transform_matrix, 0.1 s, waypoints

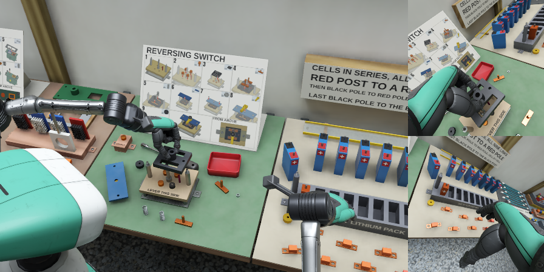R 534 -308 1069, 0 0 -100, 100 0 0, 96, tips 15 -12 123, 21 106 124, 4 106 125, -13 107 122, -28 104 102. L 508 153 1025, -2 -27 -96, -100 5 1, 6, tips 15 -31 124, 15 -61 126, 7 -44 63, -10 -42 56, -21 -42 51. Base. Camera -41 -550 1926, 50 52 -69, 68 -73 -5
right matrix: 0.000 1.000 -0.001 0.534 1.000 0.000 -0.001 -0.308 -0.001 -0.001 -1.000 1.069; gripper: 0.096; thumb: 0.015 -0.012 0.123; index: 0.021 0.106 0.124; middle: 0.004 0.106 0.125; ring: -0.013 0.107 0.122; little: -0.028 0.104 0.102
left matrix: -0.045 -0.999 -0.022 0.508 -0.960 0.049 -0.274 0.153 0.275 0.008 -0.961 1.025; gripper: 0.006; thumb: 0.015 -0.031 0.124; index: 0.015 -0.061 0.126; middle: 0.007 -0.044 0.063; ring: -0.010 -0.042 0.056; little: -0.021 -0.042 0.051
base: 0.000 0.000 0.000

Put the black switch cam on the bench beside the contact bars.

right matrix: 0.000 1.000 -0.001 0.535 1.000 0.000 0.000 -0.308 0.000 -0.001 -1.000 1.069
left matrix: -0.230 -0.971 -0.071 0.529 -0.934 0.241 -0.265 0.044 0.275 0.005 -0.962 0.991; gripper: 0.000; thumb: 0.017 -0.049 0.119; index: 0.019 -0.044 0.120; little: -0.021 -0.041 0.051
